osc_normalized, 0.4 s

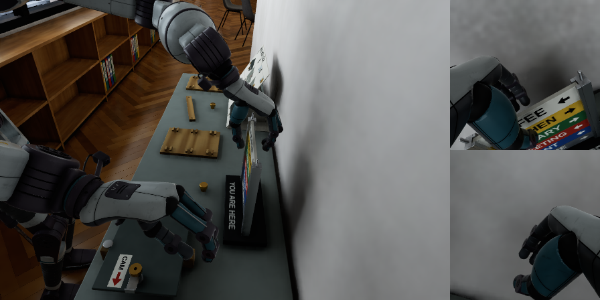R 579 -624 274, 59 -27 -76, 69 -32 65, 29, tips 21 33 153, 30 83 154, 6 83 155. L 755 -313 253, 6 -6 -100, -98 20 -7, 44, tips 21 -26 153, 30 -90 155, 5 -90 155. Base. Camera 554 -896 663, 17 79 -58, 98 -16 7

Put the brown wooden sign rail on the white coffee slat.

[0.000, 0.000, 0.000, 0.000, 0.000, 0.000, 0.51, 0.000, 0.000, 0.000, 0.000, 0.000, 0.000, 0.000, 0.000, 0.000, -0.079, 0.018, 0.190, 0.000, 0.000, 0.000, 0.25, 0.000, 0.000, 0.000, 0.000, 0.000, 0.000, 0.000, 0.000, 0.000, 0.000, 0.000, 0.000]
